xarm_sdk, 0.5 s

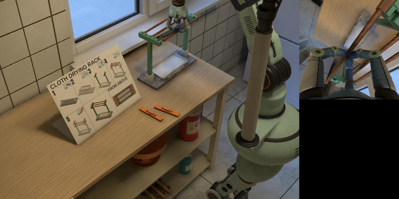R 521 -65 301, 0 -4 -100, 100 7 -1, 6, tips 0 -17 132, 4 5 131, -9 5 130. Base. Camera -475 1180 1289, 51 -54 -67, -72 -69 0
arm.set_servo_cartesian([521.3, -65.2, 300.7, -179.7, 2.3, 93.8])
arm.set_gripper_position(38)
arm.move_thumb(0.0, -16.6, 132.0)
arm.move_index(4.4, 4.8, 131.1)
arm.move_middle(-8.7, 5.4, 130.0)
base.move(0.0, 0.0, 0.0)

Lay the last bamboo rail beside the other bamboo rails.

arm.set_servo_cartesian([554.4, -67.1, 303.5, -179.6, 2.3, 93.6])
arm.set_gripper_position(0)
arm.move_thumb(0.0, -12.8, 129.5)
arm.move_index(0.7, 0.3, 127.6)
arm.move_middle(-6.3, 3.4, 128.4)
